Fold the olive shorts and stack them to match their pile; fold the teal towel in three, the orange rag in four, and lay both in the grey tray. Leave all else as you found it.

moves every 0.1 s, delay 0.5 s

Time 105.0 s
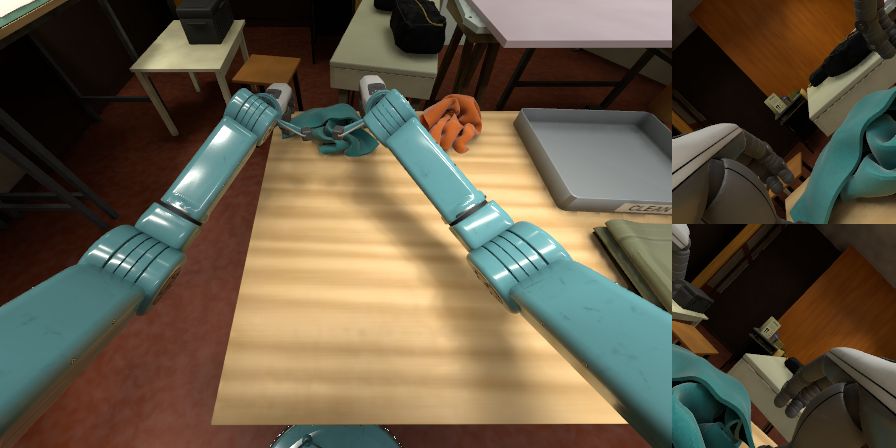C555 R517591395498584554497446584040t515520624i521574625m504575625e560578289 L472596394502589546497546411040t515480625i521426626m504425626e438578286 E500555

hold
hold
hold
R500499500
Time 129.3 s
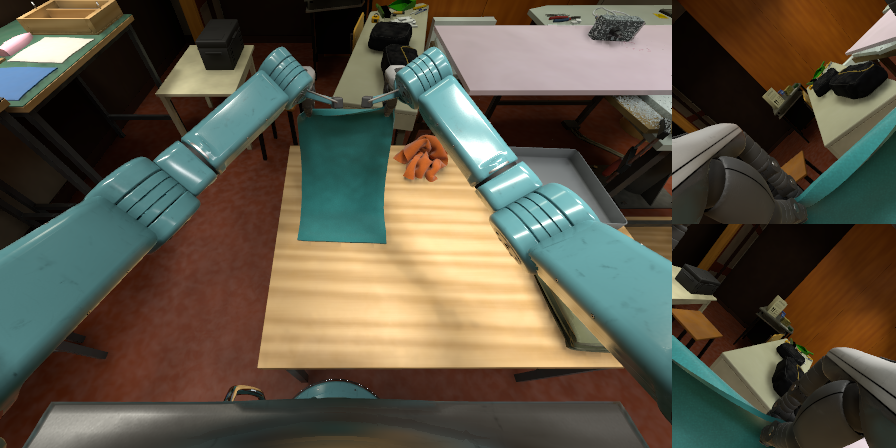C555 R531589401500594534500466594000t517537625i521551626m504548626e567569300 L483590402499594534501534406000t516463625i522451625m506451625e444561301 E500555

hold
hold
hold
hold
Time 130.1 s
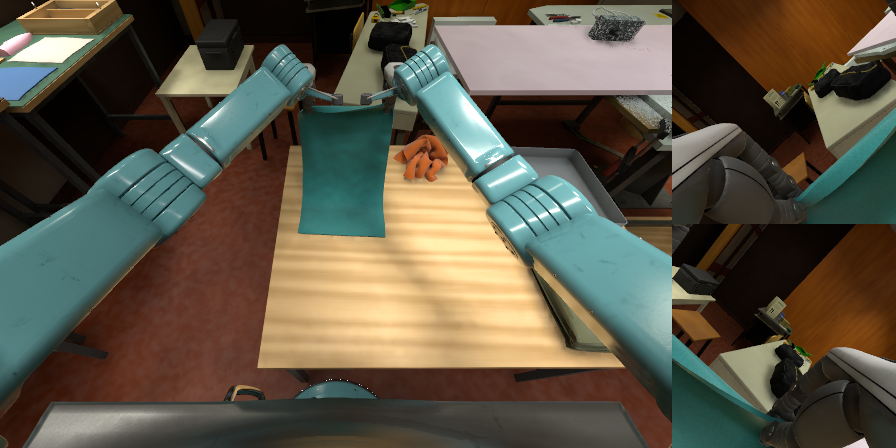C555 R531589402500594535499465594000t517537625i521551626m504548626e566568300 L484590403499594534501534406000t516463625i522451625m506451625e446560301 E500555

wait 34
R500500494 L499500494
R500500487500501500500 L499500488500501500500
R500500479 L499501481
R500500474500502500500e516516490 L499501477500502500500
R500500472500502500500e516516489 L499501474e477517492
R499500472500502500500e513515488 L498502473500501500500e478514491
R499500471 L498502473500501500500
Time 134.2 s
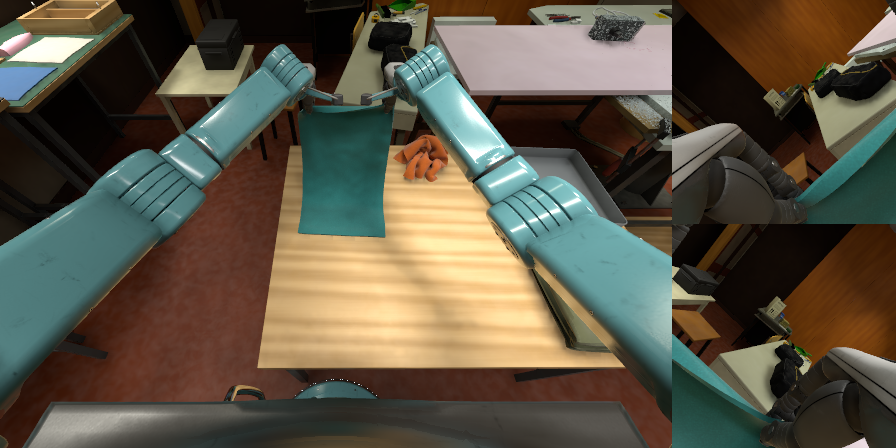C555 R531589401500594535499465594000t517537625i521551626m504548626e568570299 L483590401499594534501534406000t516463625i522451625m506451625e443562300 E500555

R499501471500502500500 L499502473500502500500
R500501471 L499503473
R499501472501501500500 L498503473501501500500
R499502471502500500500 L498503472502501500500
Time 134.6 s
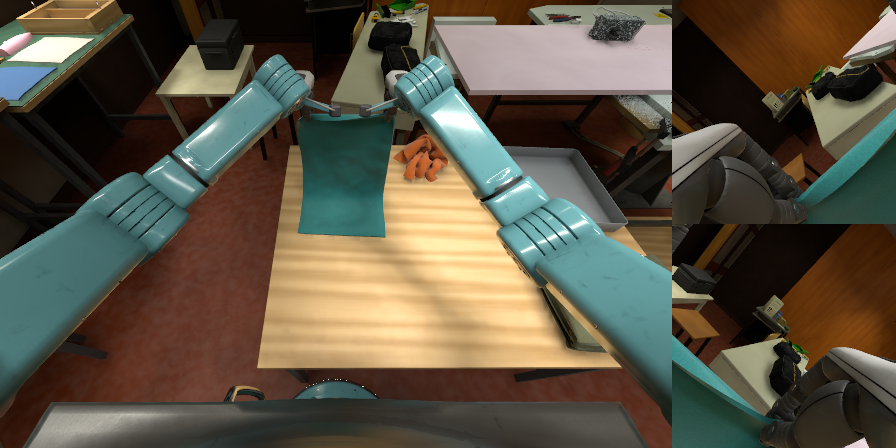C555 R531588390501593536502464593000t517537625i521551626m504548626e574576294 L483590392500594535499535406000t516463625i522451625m506451625e435569297 E500555

R499503471502500500500 L498504472503500499500
R499505471502500500500 L498505472503500499500
R499506472503501499500 L498506472502500500500e486511487
R499507472503501499500 L498506472502500500500
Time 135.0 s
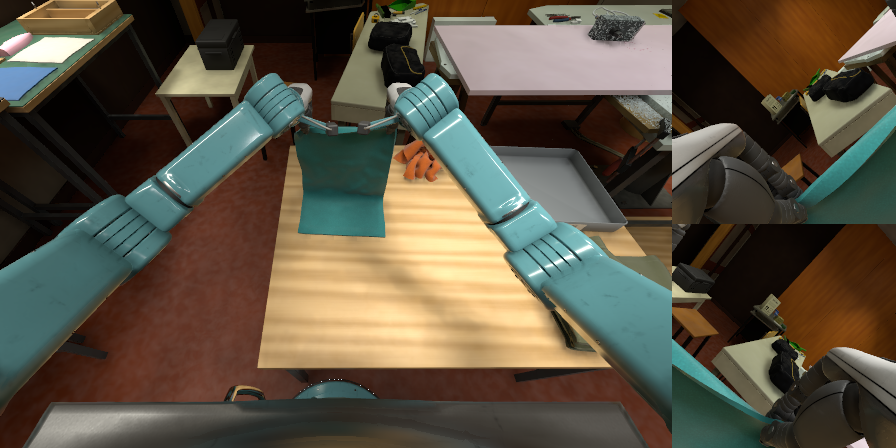C555 R531589378501593536503464593000t517537625i521551626m504548626e577582289 L483591381501593536497536407000t516463625i522451625m506451625e428575292 E500555

R499507472503500500500 L498507473503500500500
R499508473503500500500e510510483 L499508473503500500500
R499509474503500500500 L498509474503500500500
R499511474503500499500 L498511475503500500500
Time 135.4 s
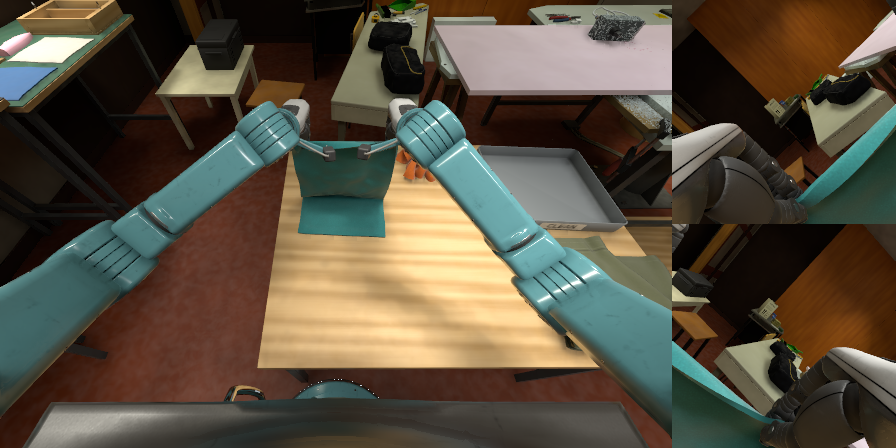C555 R530590366501592540503460592000t517537625i521551626m504548626e581589282 L482592369502591540497540409000t516463625i522451625m506451625e423581286 E500555

R499514474502500499500 L498513475503500500500
R498515474502500500500 L499514475503500500500
R499516475503500500500 L499516476503500500500e491509484
R499517477503500500500 L498517477503500500500
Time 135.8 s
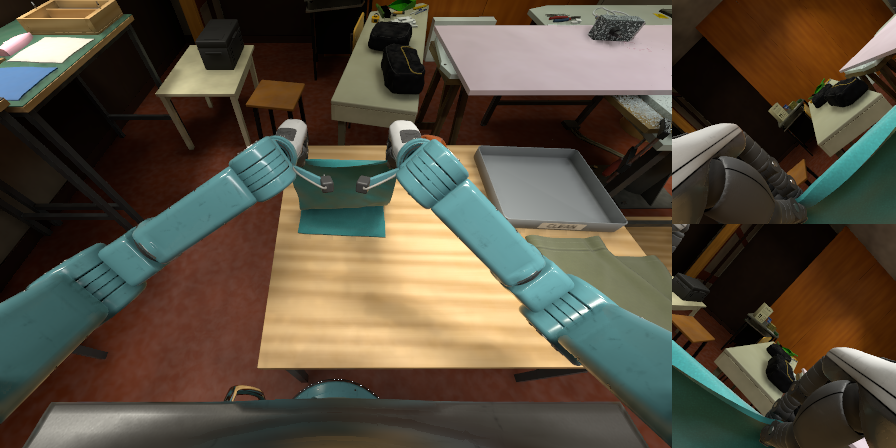C555 R530593355501589545504455589000t517537625i521551626m504548626e585593275 L482595358502590544497544410000t516463625i522451625m506451625e418586280 E500555

R499517478503500500500 L498517478503500500500
R499518479503500499500e507506479 L498517479503500500500
R499519479503500499500e507504480 L499518480503500500500
R499521480503500500500e506504479 L499520481503500500500
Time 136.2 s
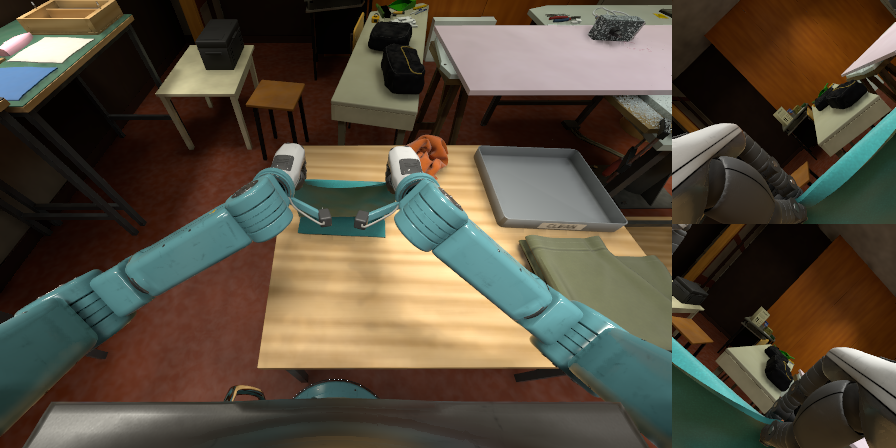C555 R530599344502588548503452588000t517538625i521551626m504548626e588598265 L482601348502587548497548413000t516463625i522450625m506451625e415591272 E500555

R499522481503501500500e506505478 L499522482503500500500
R499523481503500500500 L499522482503500500500
R499524482503500500500 L498522483503500500500
R500524484503500500500 L499523484503500500500
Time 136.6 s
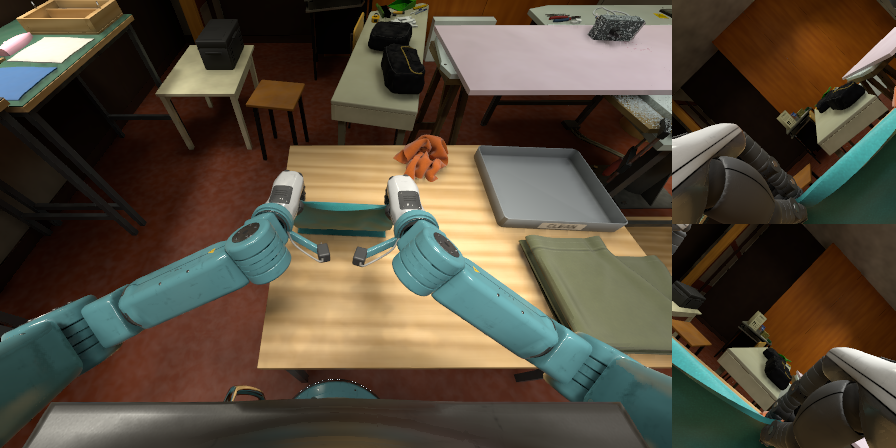C555 R529606335502585552503448585000t517538625i521551626m504548626e591601256 L481607339502585553497553415000t516463625i522450625m506451625e412595265 E500555

R499524486503500500500 L499524486503500500500
R499525487503500500500 L499525487502500500500e498504488
R500526487503500500500 L499525488503500500500e499503489
R500526488503500499500 L499525489503500500500e500504489
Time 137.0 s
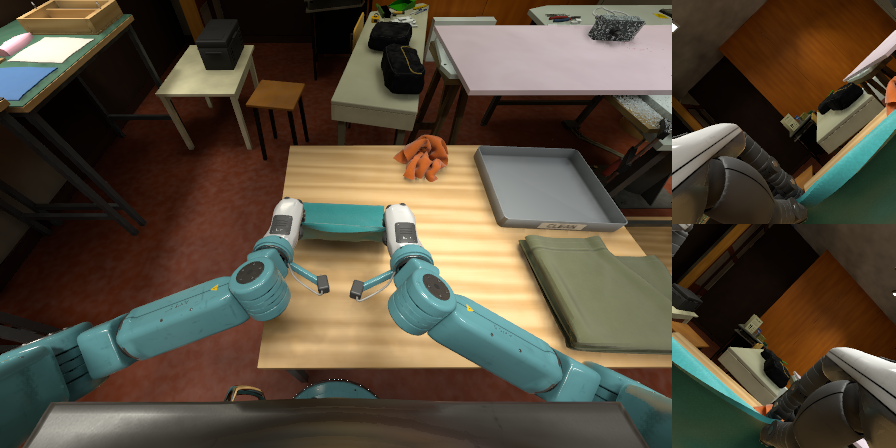C555 R529617326502582556503443582000t517538625i521551626m504548626e593603247 L481618330502582557497557418000t516463625i522450625m506451625e410598256 E500555

R500527489503500500500 L499526489503500500500e502504489
R499527491503500500500 L499526491503500500500
R500527493503500500500 L499526493503500500500
R500525494e496502498 L499524494502500500500
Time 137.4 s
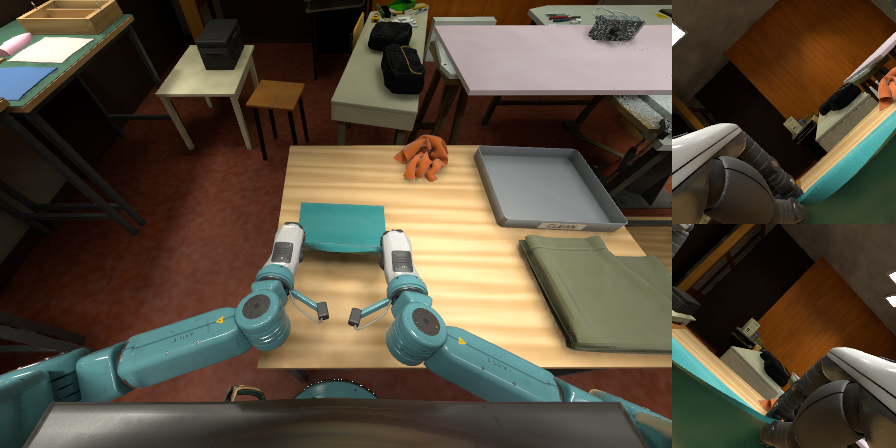C555 R528626321502580560503440580000t517538625i521551626m504548626e594603240 L481626325502580559497560420000t516463625i522450625m506451625e410600251 E500555

R500522495502500500500e496502500 L500521495502500500500
R500517497 L500516497502500500500
R500513498501500500500 L500512498
L499507499
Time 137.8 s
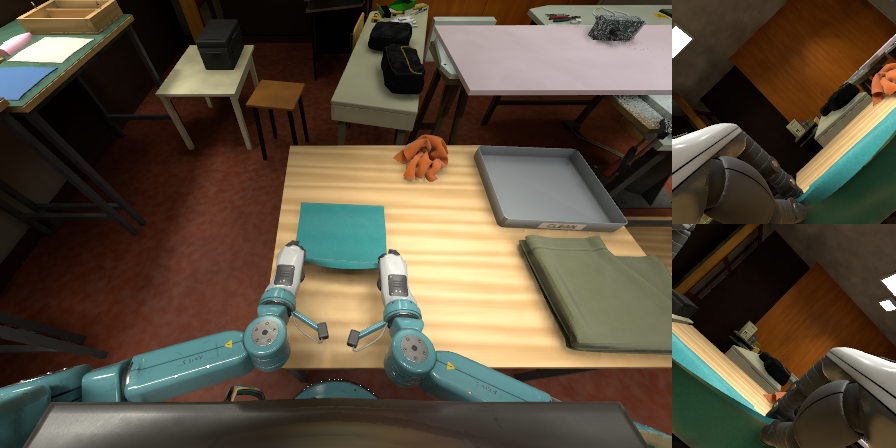C555 R528637317502577563503437577000t517538625i521551626m504548626e592604236 L481637322502577563497563423000t516463625i522450625m506451625e411602246 E500555

hold
R501500500
hold
hold
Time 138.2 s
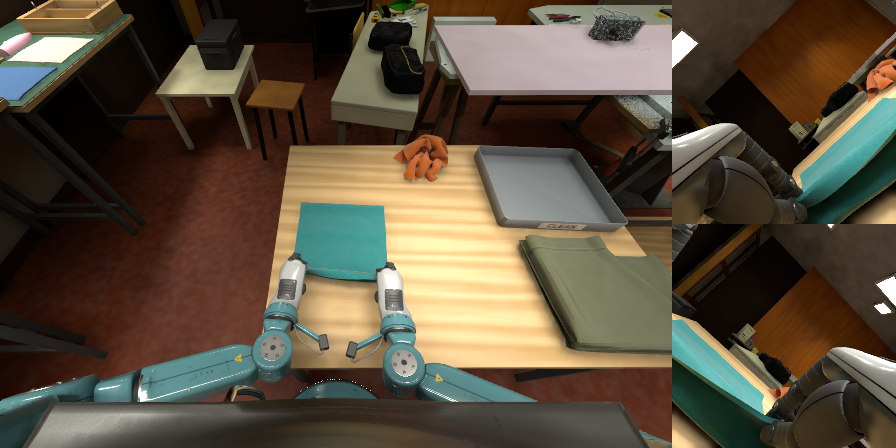C555 R528645315502575566503434575000t517538625i521551626m504548626e591605236 L481645320502575566497566425000t516463625i522450625m506451625e414603245 E500555

hold
hold
hold
hold
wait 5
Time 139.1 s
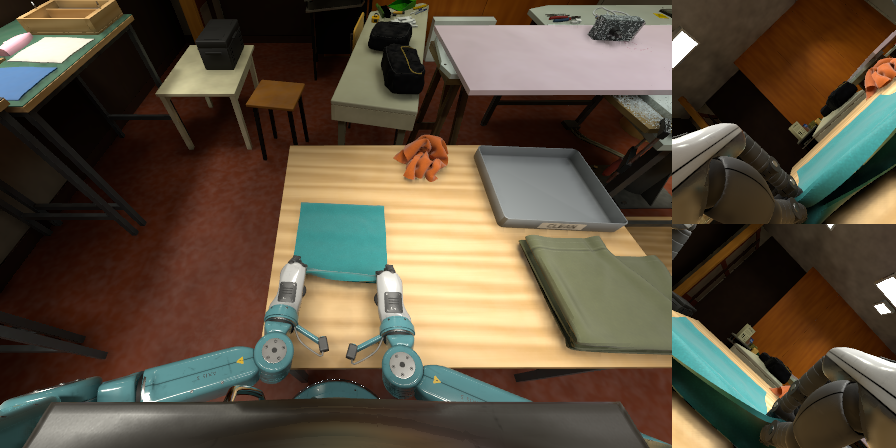C555 R528646315502575566503434575000t518538625i521551626m504548626e591605236 L480646320502576566497566425000t516463625i522450625m506451625e414603245 E500555

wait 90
R500501496 L500501496501500500500
R500502492501500500500 L499502492
R499503490 L499502490
R499503491 L499502490501500500500
R500502491501501500500 L499502490
R500502491 L499502491501500500500
R500502494501500500500 L499501495
R500501498
L500501500
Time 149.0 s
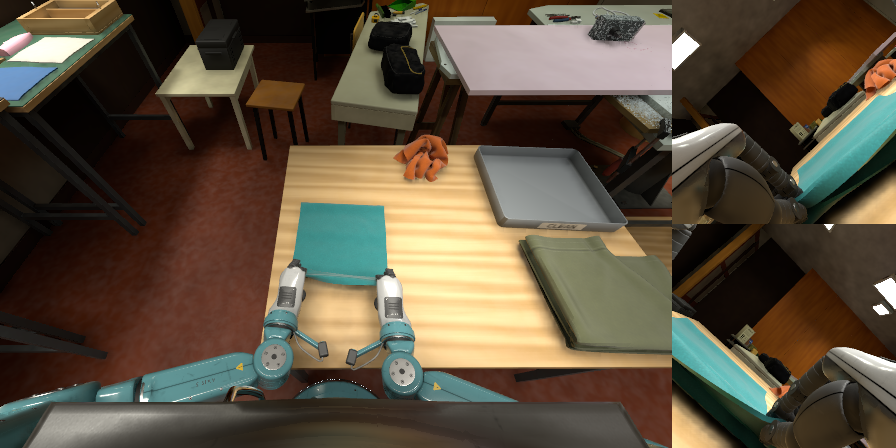C555 R528647312502575566503434575000t518538625i521551626m504548626e591605234 L480647317502575566497566425000t516463625i522450625m506451625e413603242 E500555

hold
hold
R500499500499500500500 L499499499
R500499499t501524489i498486494m501496496 L499499499499500500500t502475489i498514494m499503497
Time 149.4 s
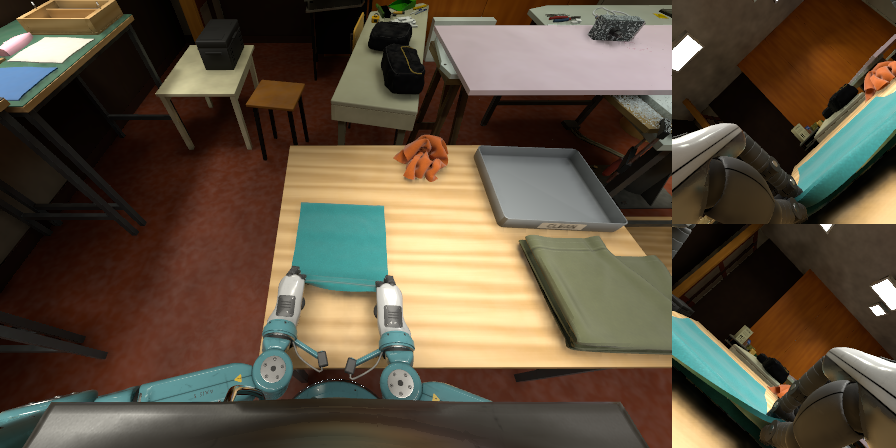C555 R528648309503574567503433574000t518538625i521551626m504548626e591605232 L480648314502574567497567426000t516463625i522450625m506451625e413603241 E500555

R500499498498500500500t498499498i500507500m500511499 L500499499498500500500t500500498i499490501m498487500
Rt497478500i500524500m500526500 L500499499t499521500i498475500m499472500
R500499499498500500500t497474500i501525500m500529500 L500499498499500500500t498525500i496472500m498474501
R500499498498500500500t499477500i501520499m501522499 L500499498498500500500t499523500i497477498m499481500
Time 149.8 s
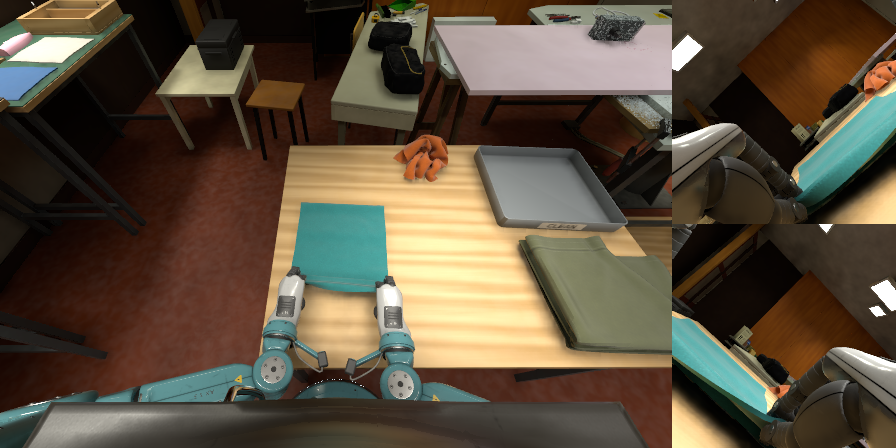C555 R528648309503574567503433574000t518538625i521551626m504548626e591605232 L480648313502574567497567426000t516463625i522450625m506451625e413604241 E500555

R500498494497500500500t500490500i500510499m500510499 L500498494496500500500t500509499i498489499m499493500
R499498490495500500500t500498500m500503500 L500498490495501500500i499497500
R499498488494500500500 L500498488494501500500t500499500
R499498488493500501500 L499498489493500500500
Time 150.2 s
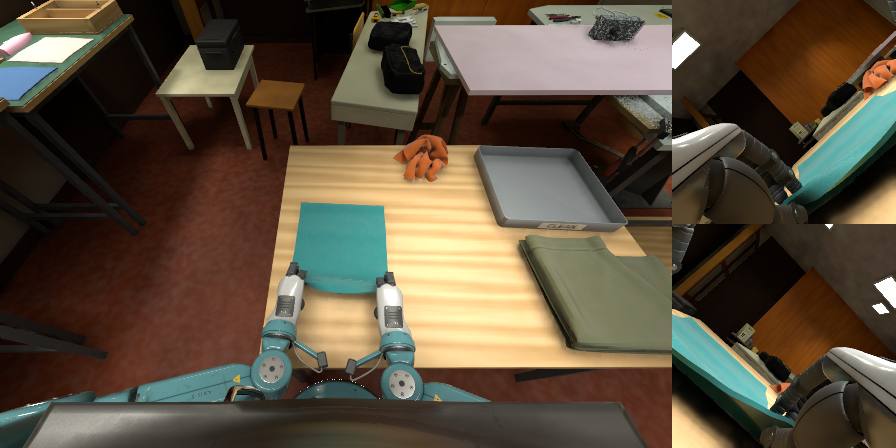C555 R528647309503576565503435576032t515523625i521570626m504570626e591605232 L480647313502575566497566425033t515477625i522431626m505428625e413603240 E500555

R499498488493500501500 L499498489493500501500e495498499
R500498489494500500500 L500498489494500501500e496498500
R501493494493500500500 L500493494493500500500
R501486501491500500500e505498505 L498486500491499500500
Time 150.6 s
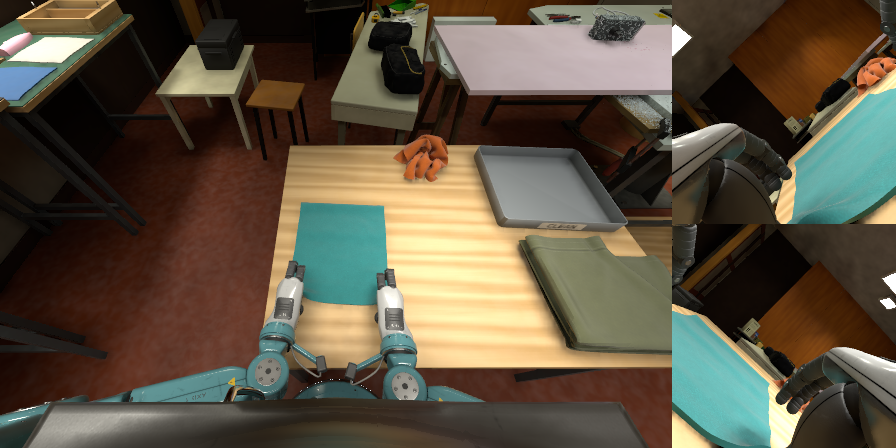C555 R528647305503580560503440580051t515514624i521580625m504580625e592605230 L480647309502580560497560420051t515486624i521420625m504421625e411603239 E500555

R502479505487500501500e505498511 L497479505487499501500
R504474508484500501500 L497474507484500501500
R506472510483500501500 L496471510483500501500
R507472512483500501500 L495472511483500501500
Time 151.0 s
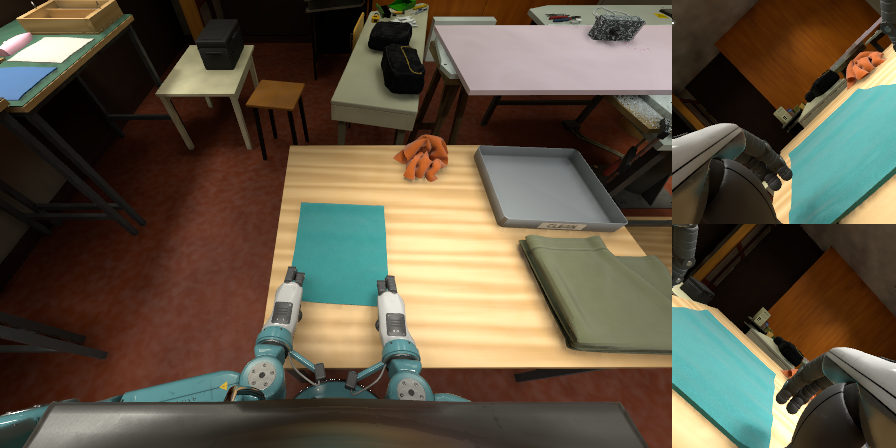C555 R528645300502585552503448585051t515514624i521580625m504580625e594604228 L480645305502586552497552415050t515486624i521421626m504421625e409602238 E500555

R508475515484500501500 L496475513484500501500
R508478516486500500500 L496479514486500501500e503493527
R507483514489500500500 L497484513489500500500
R505488511492500501500 L497488511492500500500
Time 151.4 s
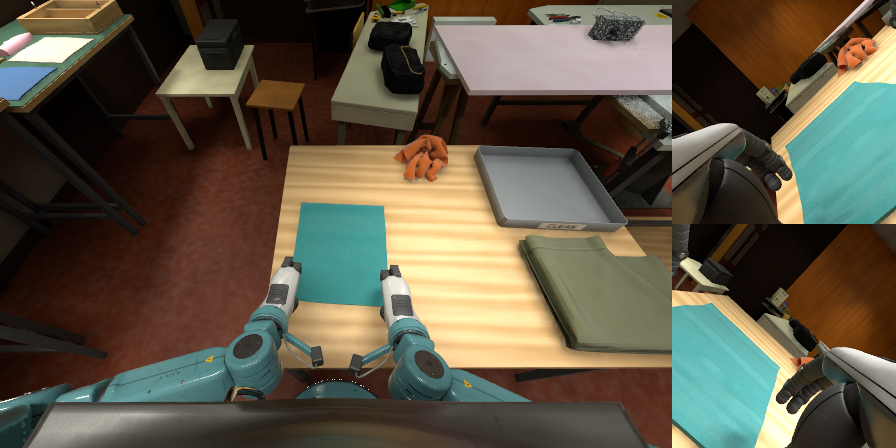C555 R530636303501595533504467594051t515514625i521580625m504580625e595603233 L478636307501595533497533406050t515486624i521421626m504421625e407600244 E500555

R504493506 L498493506
R502497502499500500500
hold
hold
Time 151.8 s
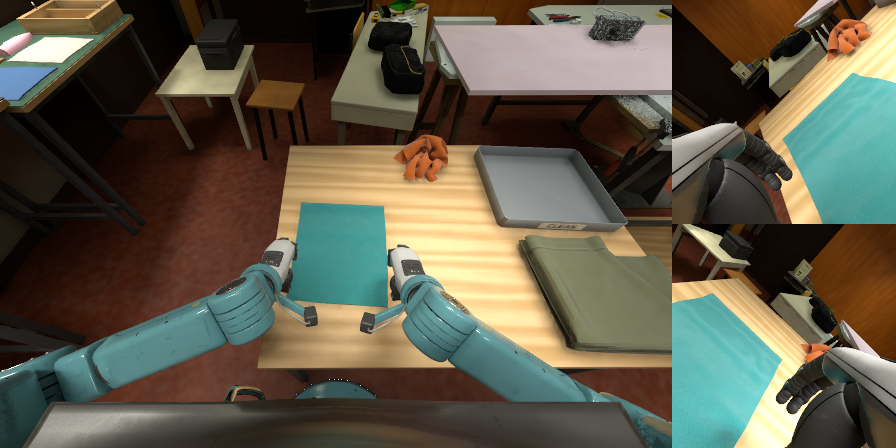C555 R533627308501599513504487599051t515514625i521580625m504580625e593603244 L476627311500599513497513401050t515486624i521421626m504421625e408597254 E500555

hold
hold
R500501500
hold
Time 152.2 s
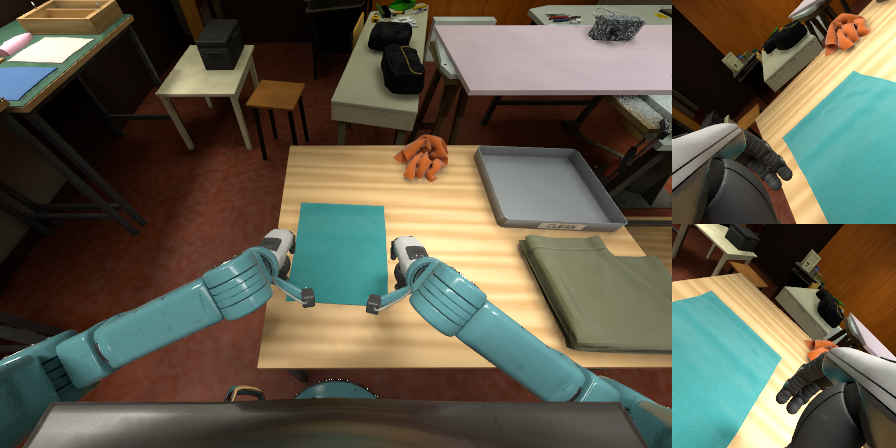C555 R534625309500600509504491600051t515514625i521580625m504580625e593603246 L476625313500600510497510401050t515486624i521421626m504421625e408597257 E500555

R500501501
hold
R500500500
hold
R498503499t500506500i500495500m500494500 L500503499499500500500t500495500i500505500m500505500
R496508499499500500500i500490500m500489500 L501507498
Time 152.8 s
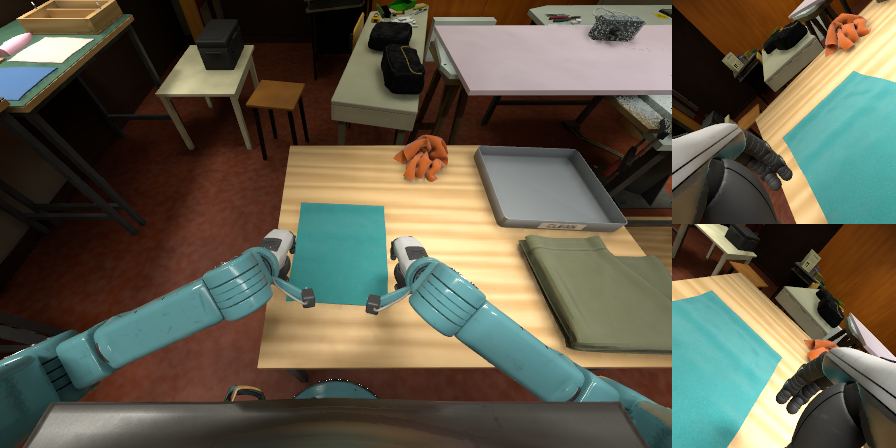C555 R534625310501600509504491600051t515514625i521580625m504580625e593603246 L476625313500600510497510401050t515486624i521421626m504421625e408597256 E500555

R493513498498500500500t500506500i500495500m500495500 L503513497498501500500t500495500i500506500m500505500
R490518497498500500500t500505500i500495500m500495500e494503500 L504519497497501500500t500496500i500506500m500505500
R489521497497500500500t500504500i500497500 L504522497497500500500t500496500i500505500m500505500
R491522498497501500500t500501500i500499500m500499500 L504522497497500500500t500496500
R492522498497501501500t500507499i500495499m500497499 L503522497497500500500t500499500m500501500
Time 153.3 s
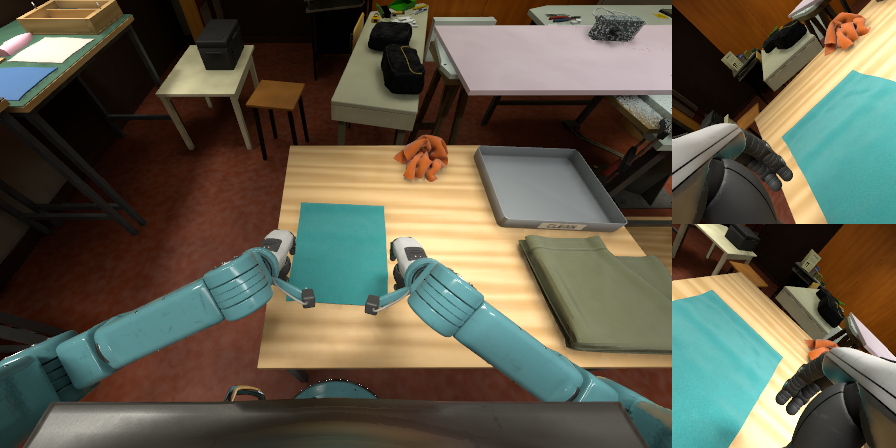C555 R533627309501600509504491600042t515518625i521575625m504575626e593603246 L476626312500600509497509400044t515483624i521424626m504424625e409597256 E500555

R493523498497500501500t500502500i500499500m500499500 L502523497497500500500t500494499i500505499m500502499
R495523499497500500500t500506499i500496499m500498499 L502523498498501500500t500498500i501500500m500501500
R498523499498500500500t500499500i500501500m500501500 L501523499498501500500t500496499i500502499m500502499e501501499
R499522500 L500522500498500500500t500501500i500498500m500500501e501500499
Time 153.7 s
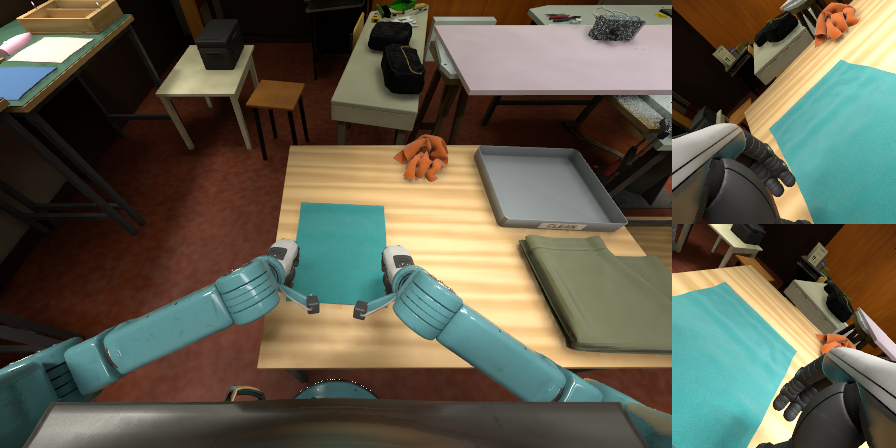C555 R529635308501600505504495600033t515522625i521570625m504570626e590604245 L478635311500600504496504400033t515478624i521430626m504430625e410599254 E500555

R500520500499500500500 L500520500e502501498
R500516500 L501517499
R500513500 L500513500
R500508500 L500507501m500500499
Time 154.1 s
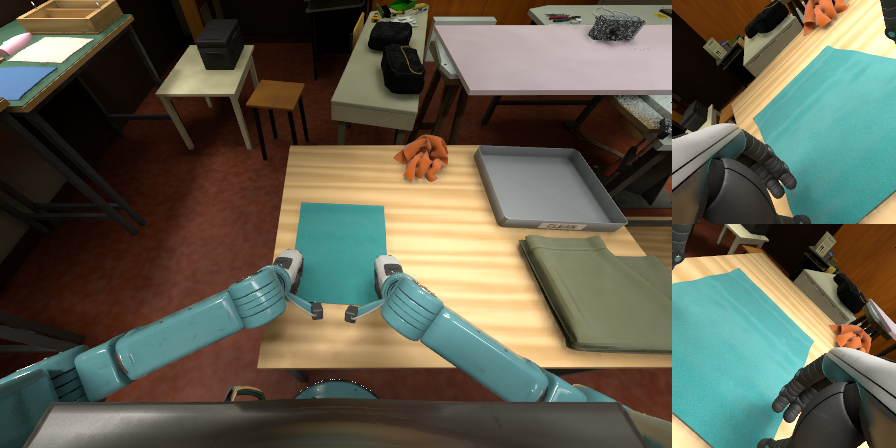C555 R527645307500600501505499600026t515527624i521567625m504569625e587605243 L479645310500600501495501400028t515475624i521432625m504431625e411600252 E500555

R500504500
Ri500501501m500500501 Lt500500501
Li500499501m500499501
Ri501501501 Li500498501m500498501
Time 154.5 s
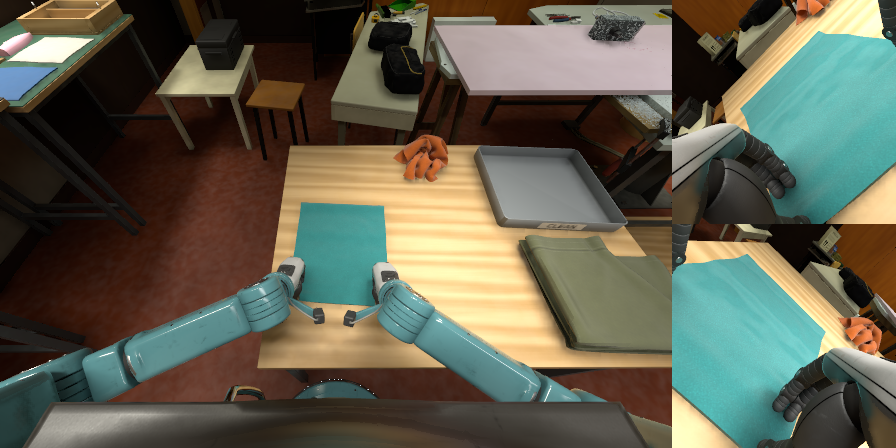C555 R527652307501600500505500600030t515525624i521569625m504570625e587606242 L479652310500600500495500400029t515475624i521431625m504431626e412600252 E500555

R500503500t500504500i501496500m500495500 L499503500t500495500i500504501m500504501
R500503501i500495500 L499503501t500494500i500505500
R500503502t500504500i500495500m500495500 L499503502t500494500i500506500m500505500
R500503502t500504500i500495500m500495500 L500504502t500494500i500507500m500506500
R501503502t500504500i500495500m500495500 L500503502t500494500i500506500m500505500
R501503502t500504500i500495500m500495500 L499503502t500494499i500507499m500505500
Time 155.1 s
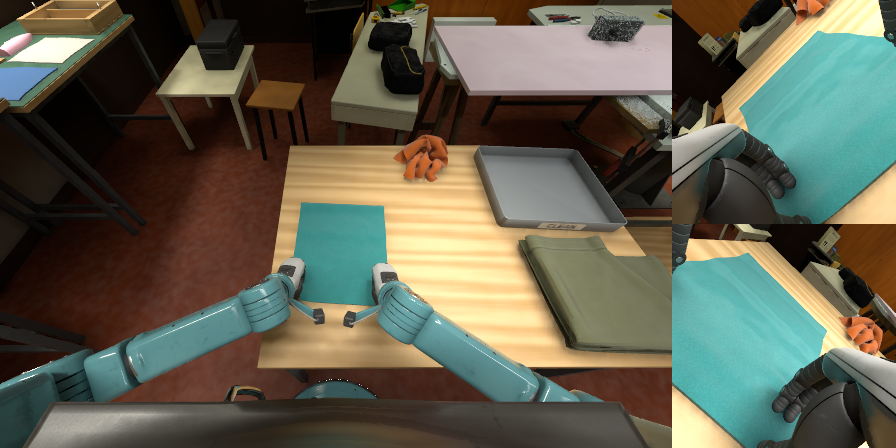C555 R526652308500600500505500600027t515525624i521567625m504567625e587606242 L479652310500600500495500400026t515474625i521433626m504433625e412600252 E500555

R501503502t501505500i500495500m500495500 L499504502t500494499i500508499m500505500
R501503502i500494500m500495500 L499504502t500494500m500505500
R501503502t500505500i500494500m500495500 L499503502i500505500m500505500
R500503502t500505500i500494500m500495500 L499503502t500495500i500505500m500505500
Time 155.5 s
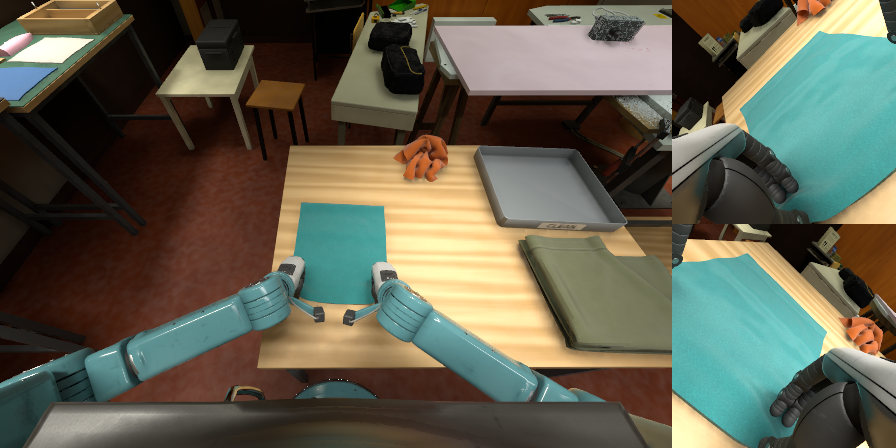C555 R526652309500600500505500600018t515529624i521562626m504562625e587606243 L479652311500600500495500400015t515469625i521439626m504439625e412600252 E500555

R500503501t500505500i500494499m500495500 Lt501498499i500506499m500505500
Rt500506500i500494499m500495500 Li500507499m500506500
Rt500502499i500494498m500495500 L499504500i500502500m500506500
Ri500497499m500494500 Lt500495498i500502499m500502499
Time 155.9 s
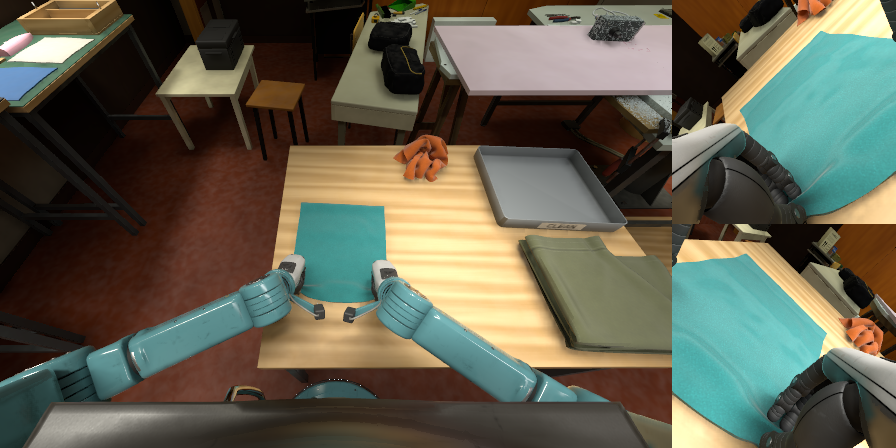C555 R526652310500600500505500600008t515533624i521555626m504556625e586606244 L479652312500600500495500400005t515464625i521446626m504444625e413600253 E500555

R501504499t501512497i499493498m500497499 Lt502481494i499510496m501504497
Rt502525492i498486494m501495496 Lt503469488i498518492m501507495
Rt504536485i498479490m501492494 Lt505462482i497523488m501511493
Rt505538482i498476488m501490493 Lm501511494
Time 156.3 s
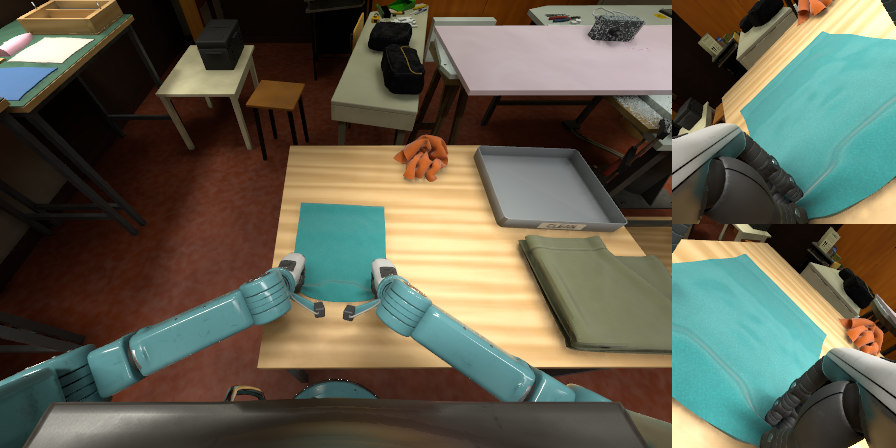C555 R526652310500600500505500600003t515533626i521552626m504551626e586606244 L479652313500600500495500400003t515467625i521449626m504450626e413600253 E500555

hold
hold
R500499500500500500500 L499499500
R500492502501500500500 L499492501501500500500
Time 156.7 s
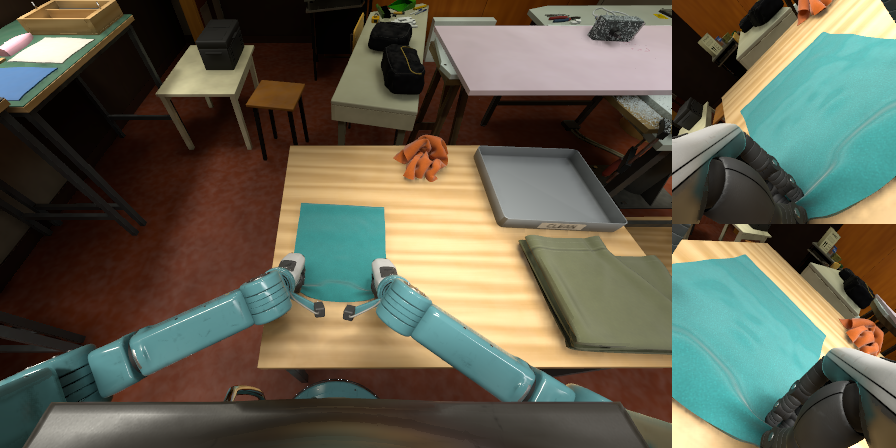C555 R526652310500600500505500600001t514535625i519551626m505550625e586606244 L479652313500600500495500400001t515465625i521450626m504450625e413600253 E500555

R501483504503500500500e504498505 L500483504503500500500
R501475506504500500500 L500475506504500500500
R501473508503500500500 L500472509504500500500
R501473510503500500500 L501473510503500500500
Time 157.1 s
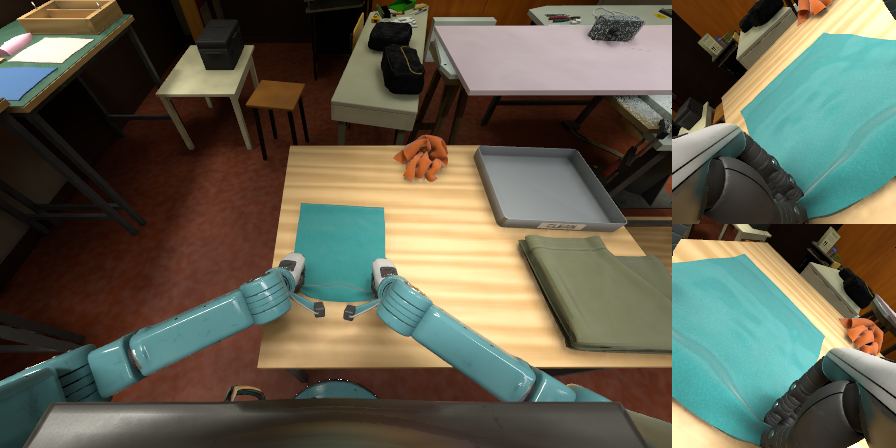C555 R526651310500600500505500600000t515535625i522551626m506550625e586606244 L479651313500600500495500400000t515465625i521450626m508451625e413600253 E500555

R501474512504500499500 L501475512503500500500
R501475514504500499500 L501475513503500500500e500494513
R501476516503500499500 L501476516504500500500e501493515
R501477517503500500500 L501477518504500500500
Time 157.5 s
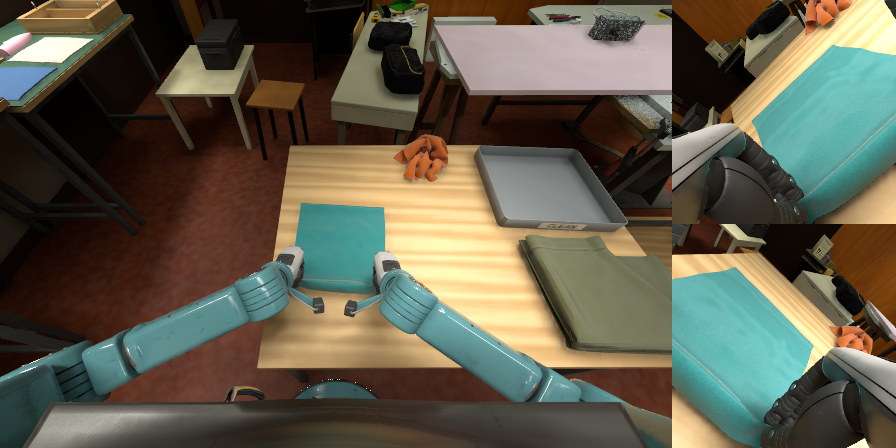C555 R527643313500600505505495600000t515535625i522551626m506550625e587605246 L479642315500600505495505400000t515465625i521449626m508450625e412599255 E500555

R501478519503500500500 L501478519503500500500
R501478520504500500500 L501479520503500500500
R501479521503500500500 L501479521503500500500
R501480521503500500500e498493519 L501479521503500500500
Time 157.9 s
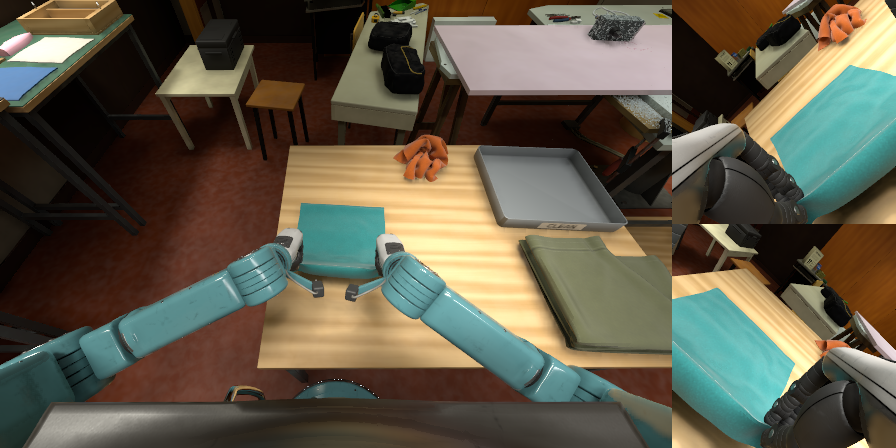C555 R527631320501599510505490599000t515535625i522551626m506550625e586604251 L479631322500599510495510401000t515465625i522449626m508450625e412597260 E500555

R501480521503500500500 L502480521503500499500
R502480521503500499500 L501480521504500499500
R502480521503500500500 L501480521504500500500
R501480522503500500500 L501481522503500500500
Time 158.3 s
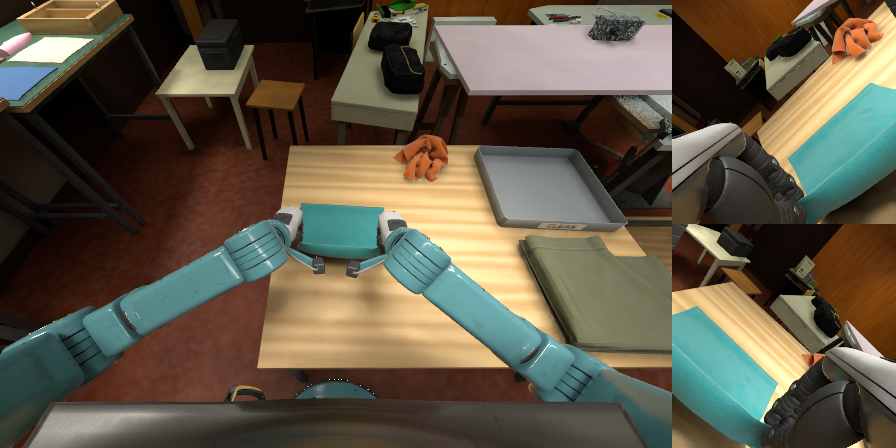C555 R527623327501599515505485599000t515535625i522551626m506550625e584603258 L479623330500599514495514401000t515465625i522449626m508450625e414595266 E500555

R501481522503500500500 L501481523503500500500
R501481523503500500500 L501481523503500500500
R501482523503500500500 L502482523503500500500e505489516
R501483523503500500500 L502483523503500499500
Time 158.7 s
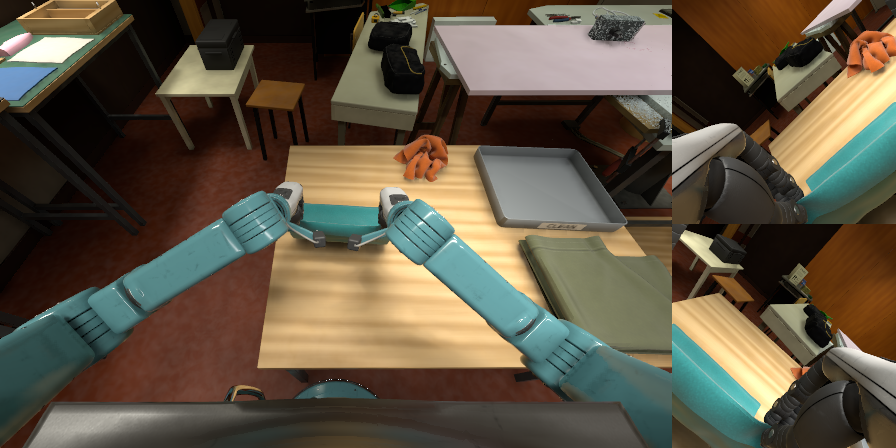C555 R528614336501598519505481598000t515536625i522552626m506550625e583600265 L480614339501598519495519402000t515465625i522449626m508450625e416592272 E500555

R502485524504500500500 L501485524503500499500
R502487525 L501487525503500500500
R502488526503500500500 L502488526503500500500
R502488527504500500500 L502489526503500500500
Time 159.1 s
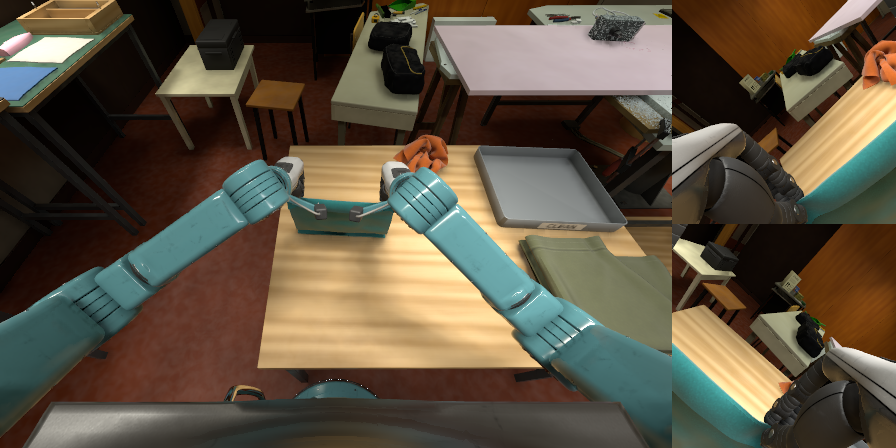C555 R528606346501597523505477597000t515536625i522552626m506550625e580596272 L480606349500597523495523403000t515465625i522449626m508450625e419588278 E500555

R502489527504500499500e498488514 L501489527504500500500
R501490527504500499500e498487514 L501490527504500499500
R501492528503500500500 L502492528504500499500
R502494528503500500500 L502494528503500500500
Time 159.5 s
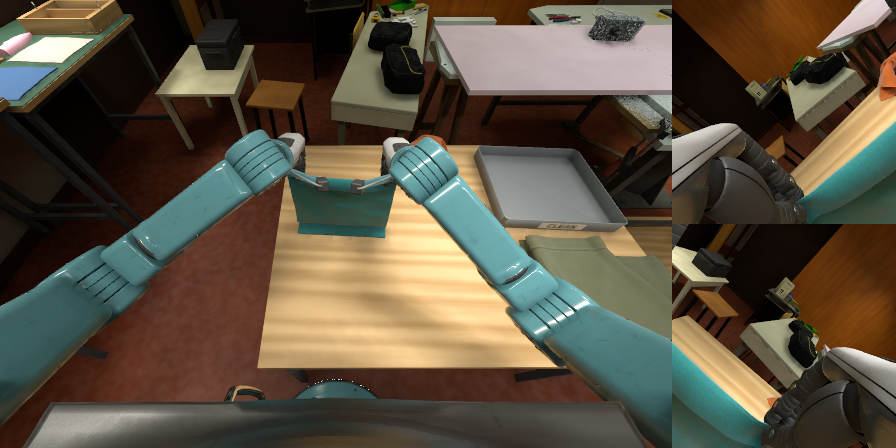C555 R529600357501596527505473596000t515536625i522552626m506550625e578592279 L481600359501596527496527404000t515465625i522449626m508450625e421584283 E500555

R502496528503500500500 L501496528503500500500
R502498528 L501498528
R502500528 L501500528
R501502529501499500500 L502501529
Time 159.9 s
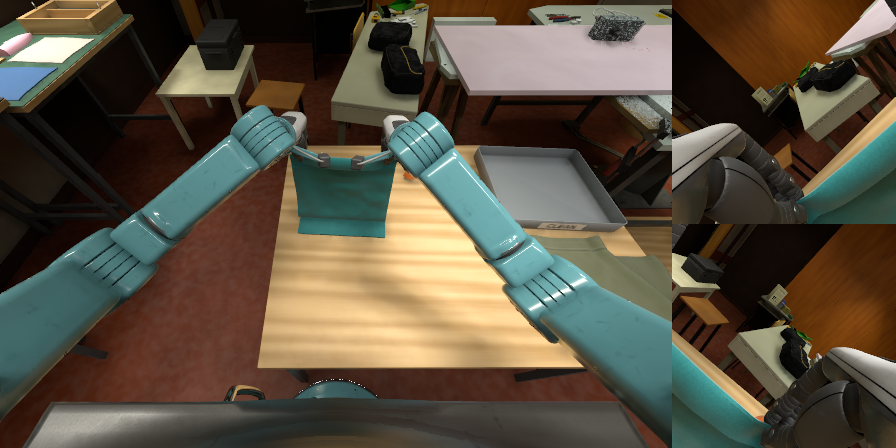C555 R529596369502595531505469595000t515536625i522552626m506550625e577588285 L481597371501595531496531405000t515465625i522449626m508450625e425580288 E500555

R501502527 L502502527
R502502524 L501503524
R501503519 L501503519
R501503514 L501503514
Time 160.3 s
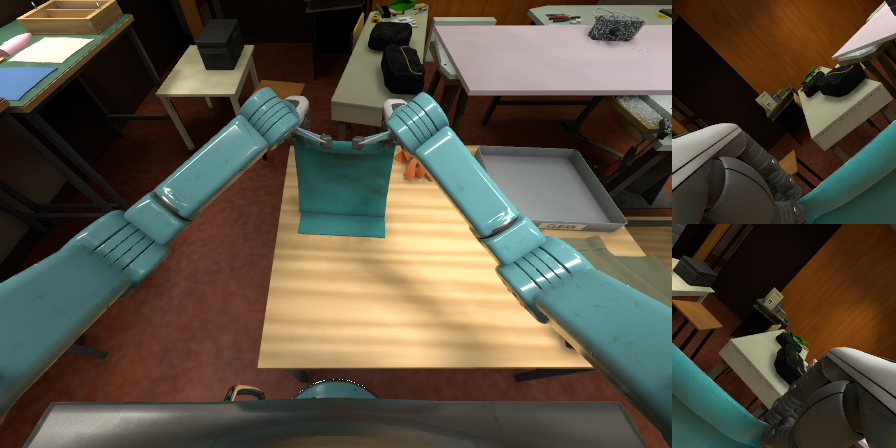C555 R530595381502594533505467594000t515536625i522552626m506550625e573583290 L481595383501594533496533406000t515465625i522449626m508450625e431576292 E500555

R501502508 L500501508501500500500
L500501503
R500500501
hold
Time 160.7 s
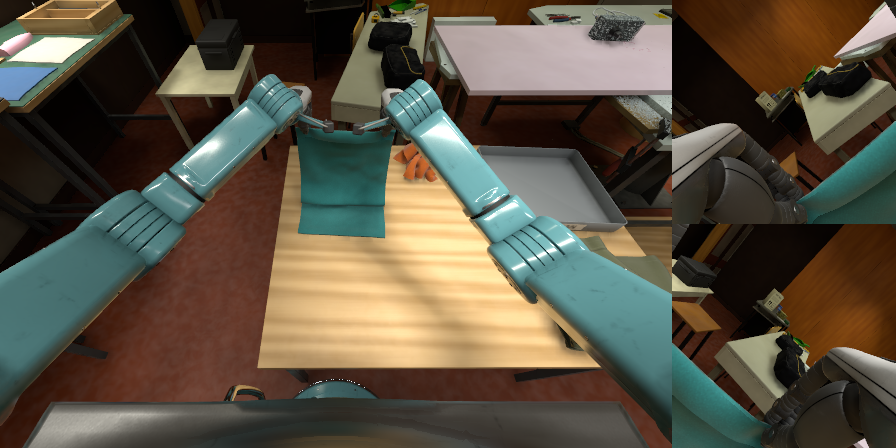C555 R530597391502594534504466594000t515536625i522552626m506550625e569578294 L482597394501594533496533406000t515465625i522449626m508450625e437571296 E500555

hold
hold
hold
R500500494 L500500494e493501499
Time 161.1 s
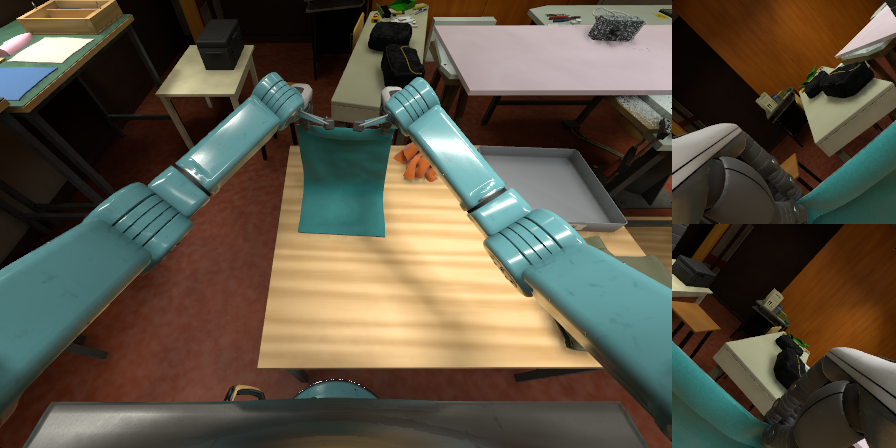C555 R530597393502594534504466594000t515536625i522552626m506550625e568577295 L482597396501594534496534406000t515465625i522449626m508450625e439570297 E500555

R500500487 L500500488e488506497
R499501479 L499500481e486512493
R499501475501500500500 L499501476501500500500e485515490
R499501474 L499501474
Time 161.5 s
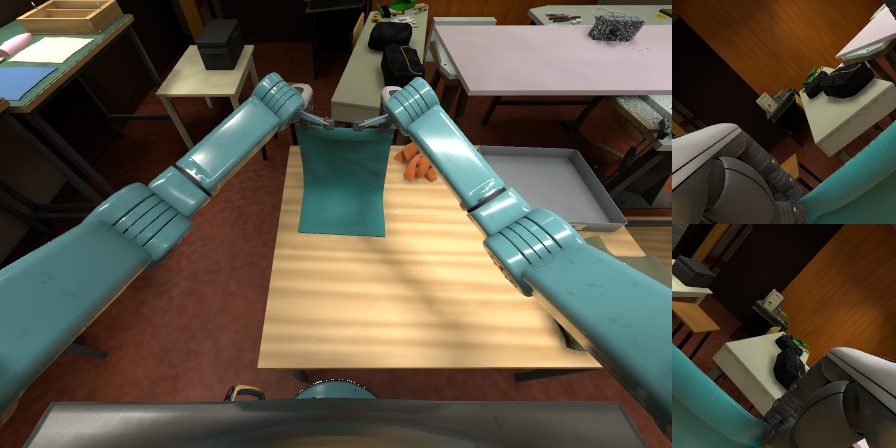C555 R530597393502594534504466594000t515536625i522552626m506550625e568577295 L482597396501594534496534406000t515465625i522449626m508450625e438570297 E500555

R499502474 L498502474
R498503474501500500500e511511487 L498502475500500500500
R498503474 L499503475501500500500
R499504474501500500500 L499505474
